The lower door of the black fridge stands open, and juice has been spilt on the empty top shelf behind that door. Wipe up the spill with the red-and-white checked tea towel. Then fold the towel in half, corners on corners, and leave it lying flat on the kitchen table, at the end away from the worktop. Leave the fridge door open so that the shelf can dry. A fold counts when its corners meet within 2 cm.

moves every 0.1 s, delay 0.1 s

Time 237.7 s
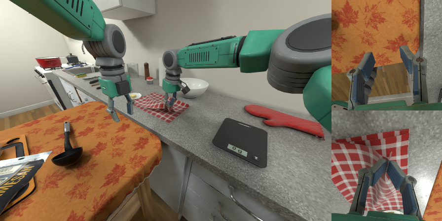C531 R507566376492599510413498451003e566504306 L466554334500600500562500578045e446459258 E500531

R510482520506513508500 L530511524e509519532
R509482521507514508500 L530510524e508521532
R509483520507513508500 L530510523e509523531
R507486519506513508500 L528509523e510524529
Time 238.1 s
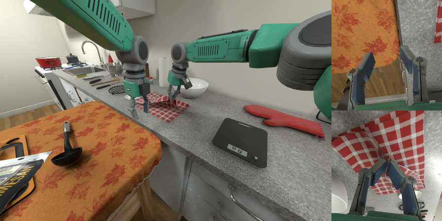C531 R511559386483596522405491469003e570502305 L478559345500600499562501578045e449467271 E500531

R506490519505513509500 L527508522e507525529
R505493518504513510500 L527508522e506527529
R505494518504512510500 L526507522e506529528
R504494518504512510500 L526507521e508531527
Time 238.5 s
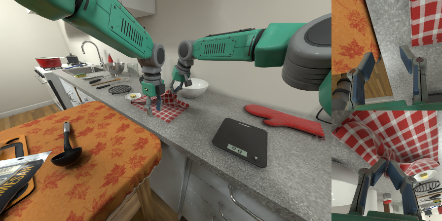C531 R513555393477592531403481484003e573503305 L489562354500600499562501578045e453477283 E500531

R504493517505512510500 L525507521e509534526
R504494516505512510500 L524506521e512536524
R503495515504511509500 L522506519e513537521
R502495511503508507500 L516504514e510531516
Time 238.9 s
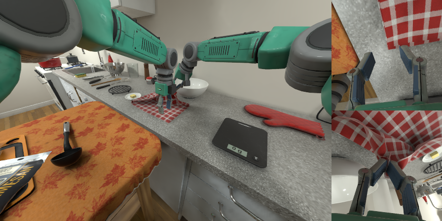C531 R515553403469585543406465502003e575504306 L502566365500600499562501578045e457491293 E500531

R500496507502505505500 L510503508e506524512
R500497502501503502500 L504500503
hold
hold
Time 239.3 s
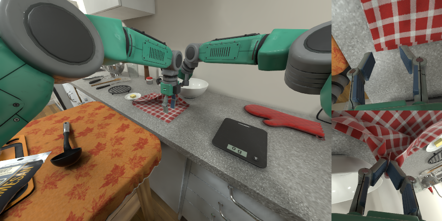C531 R516553406467582547409459508003e576505306 L506568368500600499562501578045e460500297 E500531

hold
hold
hold
R498499498
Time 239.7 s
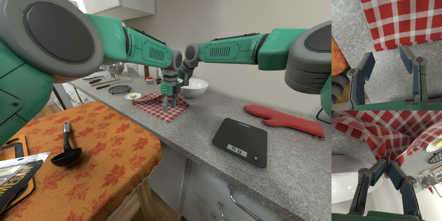C531 R516553406467582547409459508003e576505306 L506568368500600500562500578045e460499297 E500531

hold
R498498498
hold
hold
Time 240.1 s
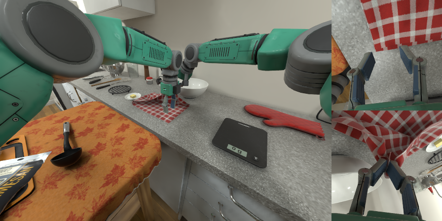C531 R515553406467582547409459508003e575505306 L506568368500600500562500578045e460499297 E500531

hold
L496505501
L493513505
L492518506
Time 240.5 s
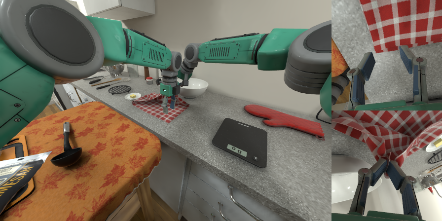C531 R515553406467582547409459508003e575505306 L505570369500600500562500578045e460500298 E500531

L492520505
L495516502
L498510499
L499504498
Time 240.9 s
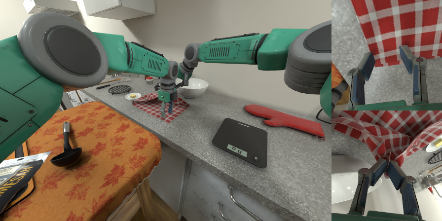C531 R515553406467582547409459508003e575505306 L503578372500600499562500578045e459504300 E500531

hold
hold
hold
hold
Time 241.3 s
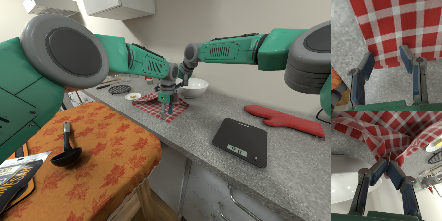C531 R515553406467582547409459508003e575505306 L503579372500600500562500578045e459505301 E500531

L499499498
L499501498
L498502498
L498502498
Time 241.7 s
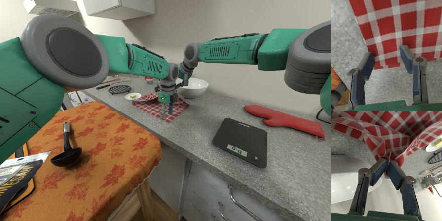C531 R515553406467582547409459508003e575505306 L503580371500600500562500578045e459505301 E500531

L499501499
L499502499
L499502498
L498502498
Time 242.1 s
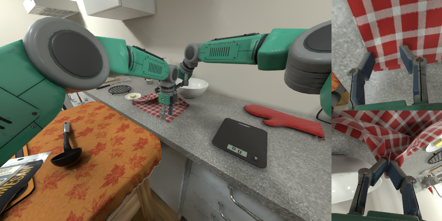C531 R515553406467582547409459508003e575505306 L503581372500600500562500578045e459505301 E500531

L499503498
L499505498
L499499499
hold
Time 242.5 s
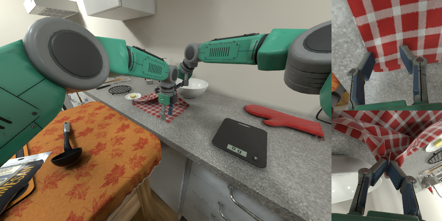C531 R515553406467582547409459508003e575505306 L503581372500600500562500578045e459505301 E500531

hold
hold
L498499498
hold
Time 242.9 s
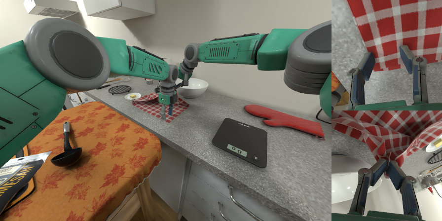C531 R515553406467582547409459508003e575505306 L503581372500600500562500578045e459506301 E500531

L499499498
hold
L499498498
hold
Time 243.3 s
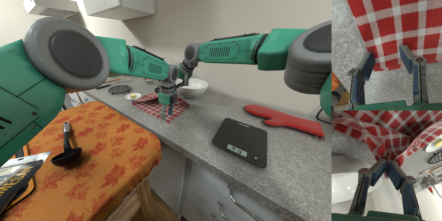C531 R515553406467582547409459508003e575505306 L503581372500600500562500578045e459505301 E500531

hold
L499498498500500500490
L499498498500500500490
L499498499501500500490
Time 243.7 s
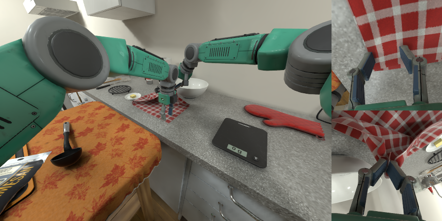C531 R515553406467582547409459508003e575505306 L503581371500600500562500578045e459505301 E500531

hold
L498499498500500500490
L498499498500500500490
L499499499500500500490
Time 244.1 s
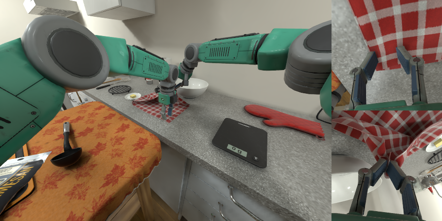C531 R515553406467582547409459508003e575505306 L503581371500600500562500578035e459505301 E500531

L499498499
hold
L498499498500500500490
L499499498500500499490
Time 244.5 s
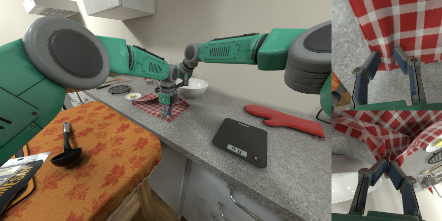C531 R515553406467582547409459508003e575505306 L503581371499600500562500578021e460505301 E500531

hold
L499498499
hold
hold
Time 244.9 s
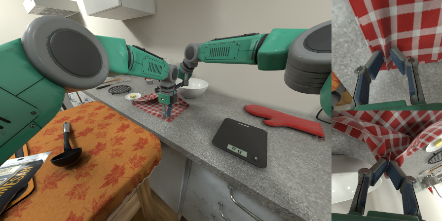C531 R515553406467582547409459508003e575505306 L503581372500600500562500578015e459505301 E500531

hold
hold
hold
hold
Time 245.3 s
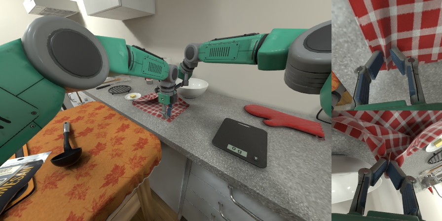C531 R515553406467582547409459508003e575505306 L503581371500600500562500578015e459505301 E500531

hold
hold
hold
hold
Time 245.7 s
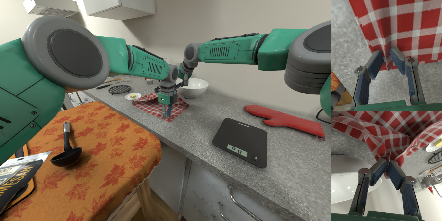C531 R515553406467582547409459508003e575505306 L503581371500600500562500578015e459505301 E500531

hold
hold
hold
hold
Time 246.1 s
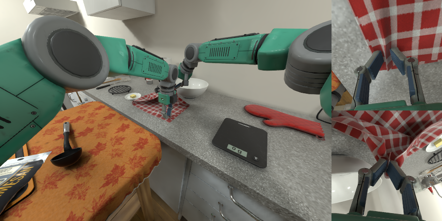C531 R515553406467582547409459508003e575505306 L503581372500600500562500578015e459505301 E500531

hold
hold
hold
hold
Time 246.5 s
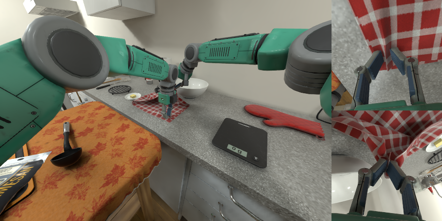C531 R515553406467582547409459508003e575505306 L503581371500600500562500578015e459505301 E500531

hold
hold
hold
hold
